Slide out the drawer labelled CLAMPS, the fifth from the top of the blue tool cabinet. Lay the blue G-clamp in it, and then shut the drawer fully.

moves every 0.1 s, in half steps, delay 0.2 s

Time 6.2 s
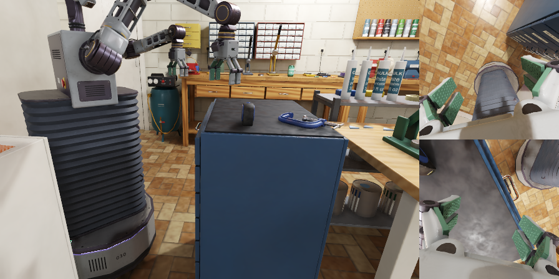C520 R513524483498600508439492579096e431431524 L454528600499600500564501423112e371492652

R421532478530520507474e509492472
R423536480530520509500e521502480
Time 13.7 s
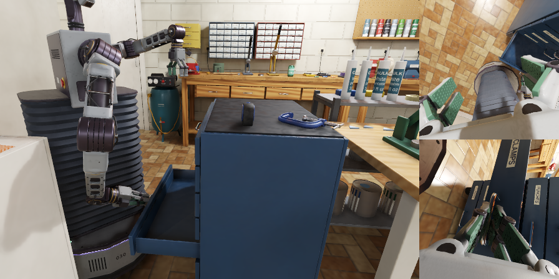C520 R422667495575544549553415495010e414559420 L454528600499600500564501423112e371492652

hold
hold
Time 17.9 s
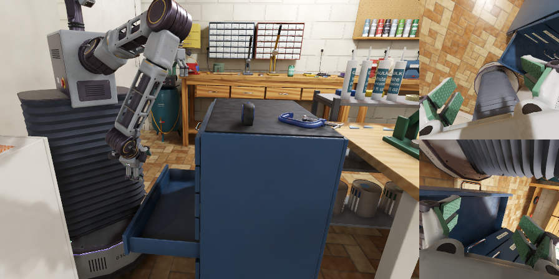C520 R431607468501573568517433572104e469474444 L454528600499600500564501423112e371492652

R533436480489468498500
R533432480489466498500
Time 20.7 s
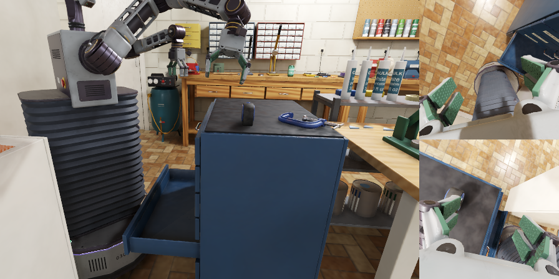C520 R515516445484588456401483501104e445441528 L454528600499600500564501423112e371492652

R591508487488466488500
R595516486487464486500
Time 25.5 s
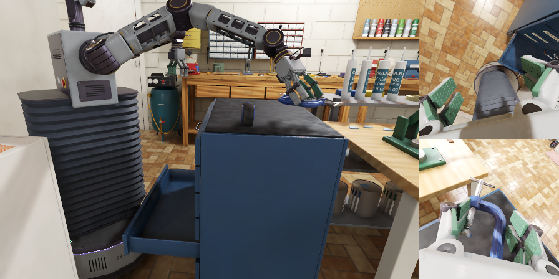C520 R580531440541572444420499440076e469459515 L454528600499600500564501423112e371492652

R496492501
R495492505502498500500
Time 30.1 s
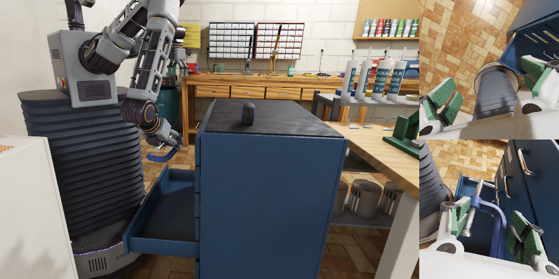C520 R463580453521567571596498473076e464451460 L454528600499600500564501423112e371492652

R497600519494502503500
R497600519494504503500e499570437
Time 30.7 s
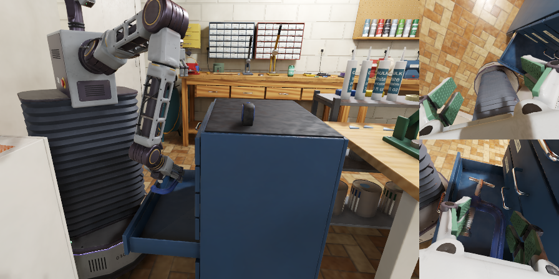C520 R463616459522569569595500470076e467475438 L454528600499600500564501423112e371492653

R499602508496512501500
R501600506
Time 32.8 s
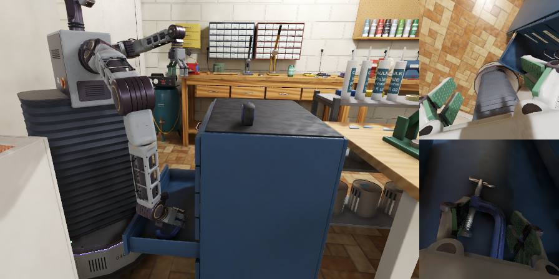C520 R465669462526572564592501461076e446528417 L454528600499600500564501423112e371492652

hold
R498494500500500500524
R498496500
hold
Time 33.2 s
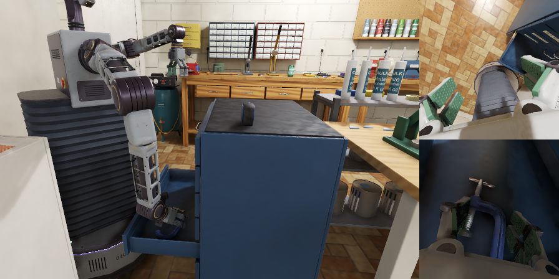C520 R465669462526572564592501461076e446528417 L454528600499600500564501423112e371492652

hold
hold
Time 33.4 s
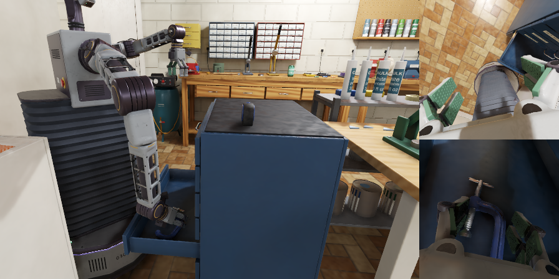C520 R465669462526572564592501461087e446527417 L454528600499600500564501423112e371492652

R498484500500500498500
R496464501
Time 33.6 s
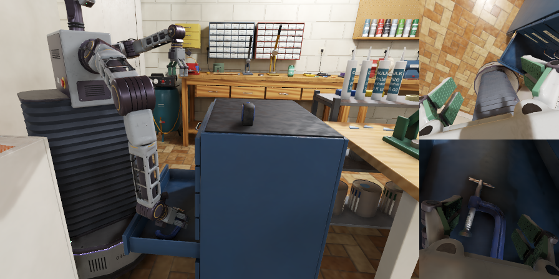C520 R465669462526572564592501461100e446528417 L454528600499600500564501423112e371492652

R488442502500502498500
R476424502500508500500
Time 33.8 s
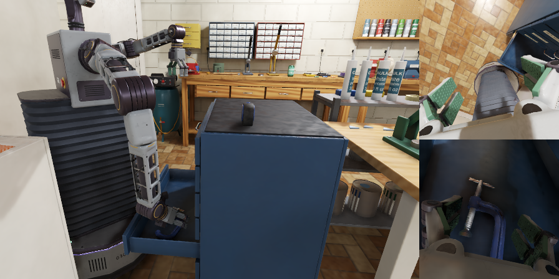C520 R465668462527572564592500461100e446527417 L454528600499600500564501423112e371492652

R462416501498516502500
R448414504498522502500
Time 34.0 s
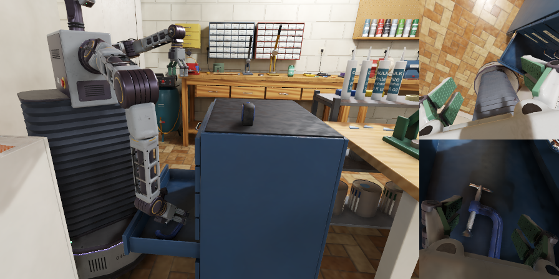C520 R464662462528572564592500461100e449521417 L454528600499600500564501423112e371492652

R434424506498524502500
R421438504498528502500
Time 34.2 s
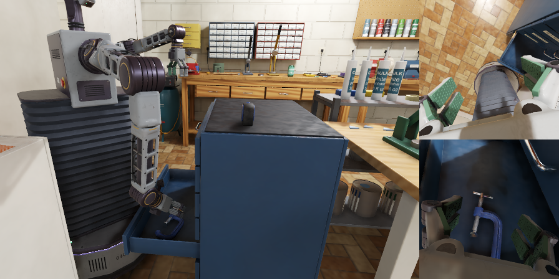C520 R460653462531573561589500455100e454512419 L454528600499600500564501423112e371492652

R413454504498528500500
R403468506498526500500
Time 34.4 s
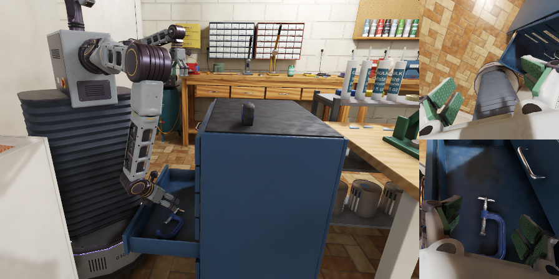C520 R453645463535574557585501447100e457505421 L454528600499600500564501423112e371492652

R398482509500526502500
R398492507500524502500
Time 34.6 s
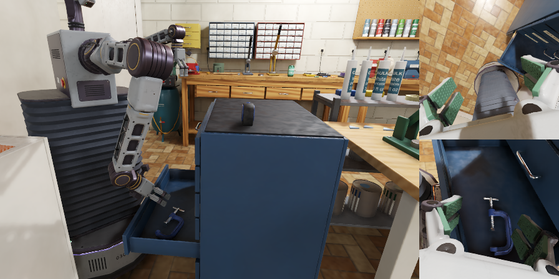C520 R444640463541575552579500438100e457504421 L454528600499600500564501423112e371492652

R399502506498524502500
R401512506496528503500
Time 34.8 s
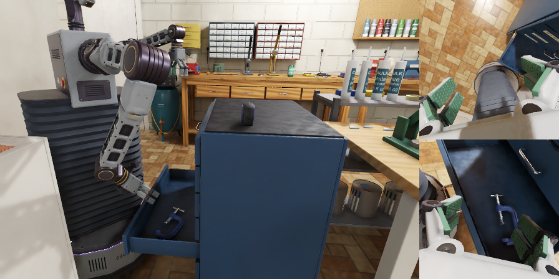C520 R433638464545575548572501431100e455508419 L454528600499600500564501423112e371492652

R414532506498532502500
R434558504498534502500
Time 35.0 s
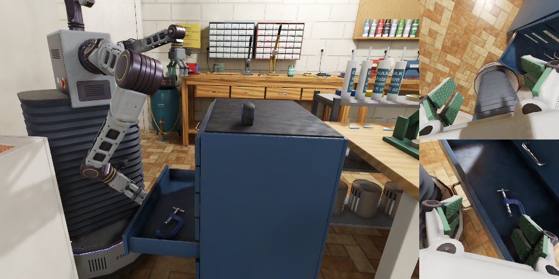C520 R423638465549576543565501424100e449514416 L454528600499600500564501423112e371492652

R464574503496530503500
R488580500496526503500
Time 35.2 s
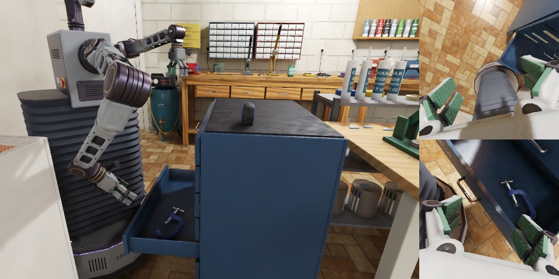C520 R413641465553577536556500417100e441523412 L454528600499600500564501423112e371492652

R502572500496520503500
R504556499498514502500
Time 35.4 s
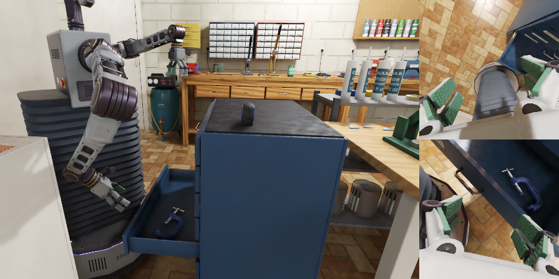C520 R408650465556578528545500411100e432532411 L454528600499600500564500423112e371492652

R504534499498510502500
R502512500
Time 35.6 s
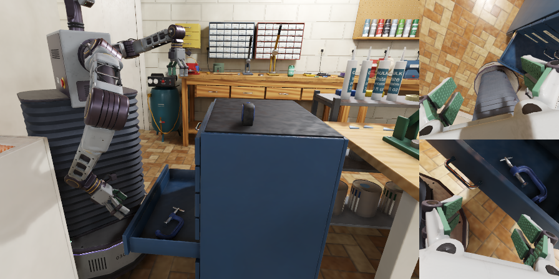C520 R409658465558578523538499408100e427538411 L454528600499600500564501423112e371492652

hold
hold
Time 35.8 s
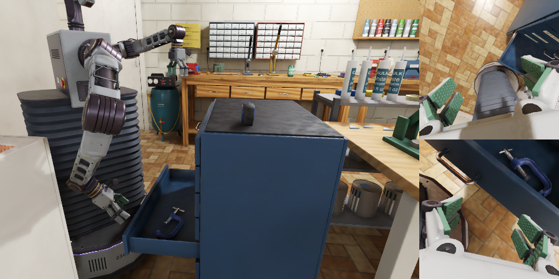C520 R409663465559578520534499406100e425541412 L454528600499600500564501423112e371492652

hold
hold
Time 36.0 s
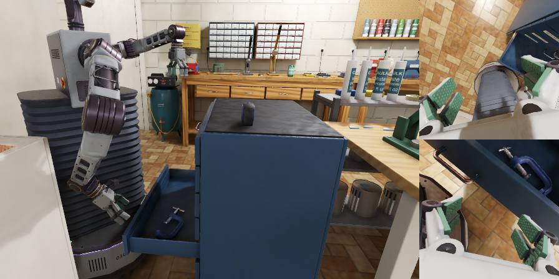C520 R409663465558579520534499406100e425542412 L454528600499600500564501423112e371492652

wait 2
R502498500500500500460
R502498500500500500460
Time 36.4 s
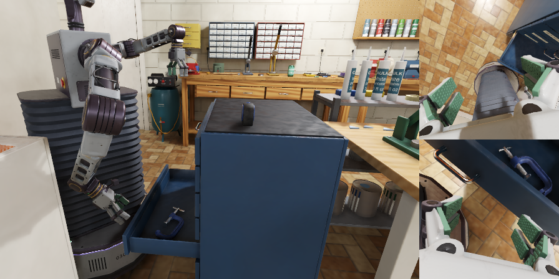C520 R409663465558579520534499406100e425541412 L454528600499600500564501423112e371492652

R502498500500500500460
R504498499500500500460
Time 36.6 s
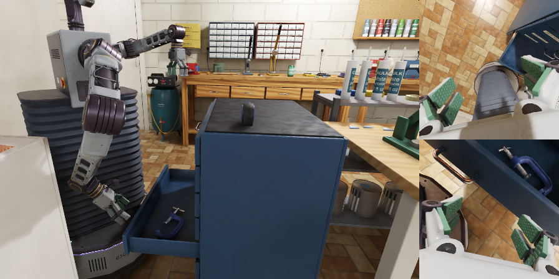C520 R410663465558579520534499406098e425541412 L454528600499600500564501423112e371492652

R520498498502500500460
R536498497502500500460
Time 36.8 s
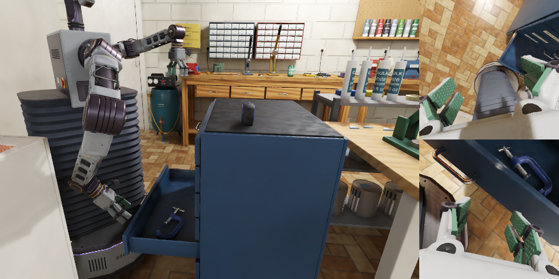C520 R410663465558579520534499406065e425541412 L454528600499600500564501423112e371492652

R546500496502500500460
R552500494502500500478
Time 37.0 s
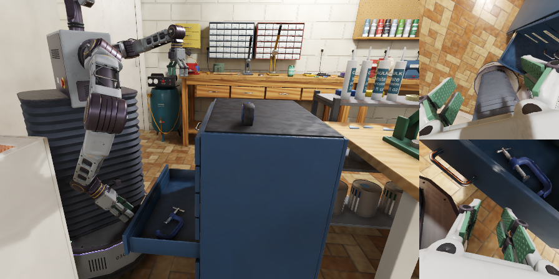C520 R413663465558579521534499406032e427541412 L454528600499600500564501423112e371492652

R558500493
R566498494
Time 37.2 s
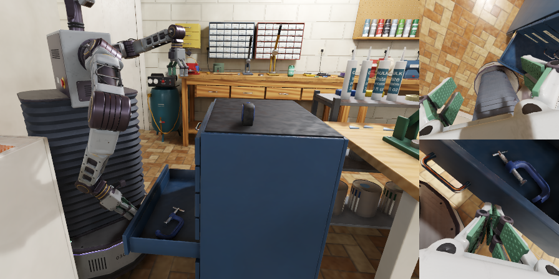C520 R418664464558579521534500406000e429539412 L454528600499600500564501423112e371492652

R586498492
R602496489
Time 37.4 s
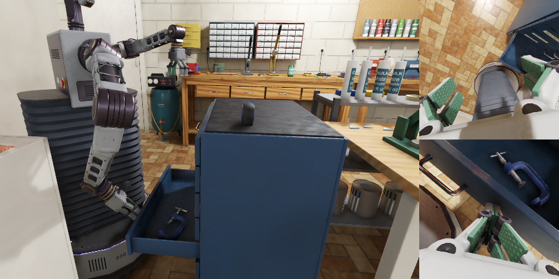C520 R424664464558579521534501406000e432537413 L454528600499600500564501423112e371492652

R612496489
R614496489
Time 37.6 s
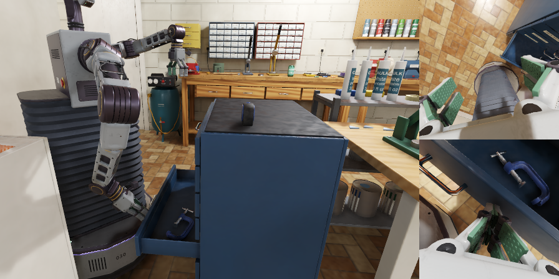C520 R433664463557579522534501406000e436534413 L454528600499600500564501423112e371492652

R614496489
R616494489
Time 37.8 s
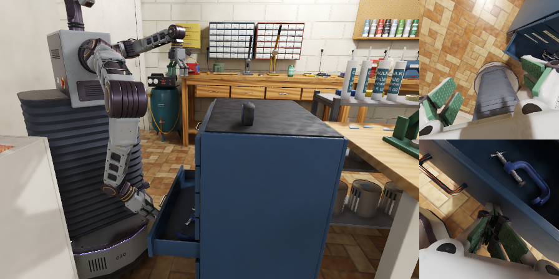C520 R445664462557579522534501406000e441530414 L454528600499600500564501423112e371492652

R612494489
R606494491
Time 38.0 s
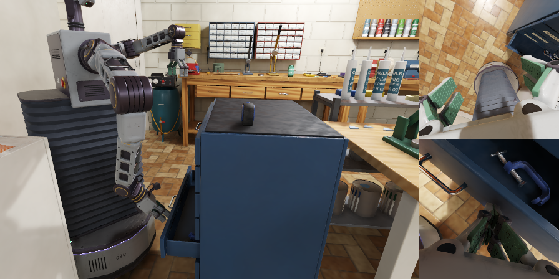C520 R457664461557579522534501406000e445527416 L454528600499600500564501423112e371492652

R592494491
R574494492
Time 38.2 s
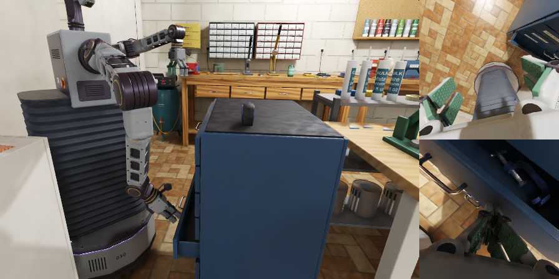C520 R468664460557579522534501406000e448524417 L454528600499600500564501423112e371492652

R554494494
R538494495
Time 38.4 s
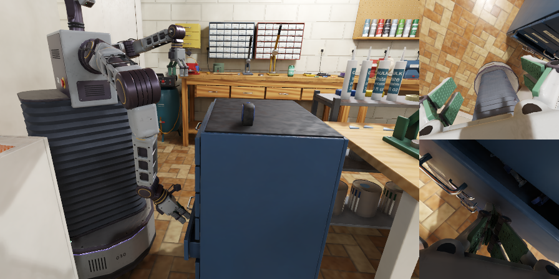C520 R477664459557579522534501406000e449523418 L454528600499600500564501423112e371492652

R526494497
R522494498
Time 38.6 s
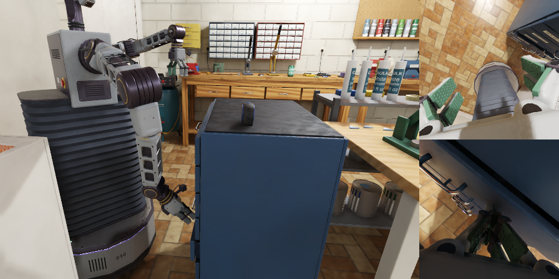C520 R482664459557579522534501406000e450522418 L454528600499600500564501423112e371492652

R520494498
R518494497
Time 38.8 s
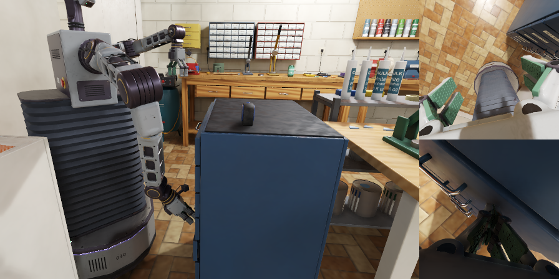C520 R484664458557579521534501406000e450522418 L454528600499600500564501423112e371492652

hold
R510494498
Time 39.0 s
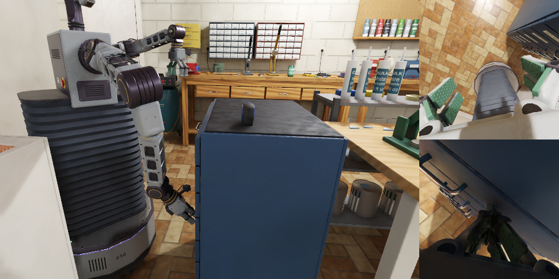C520 R486664458557579521534501406000e451522418 L454528600499600500564501423112e371492652

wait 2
R482484499500500498540
R453474499499502496540
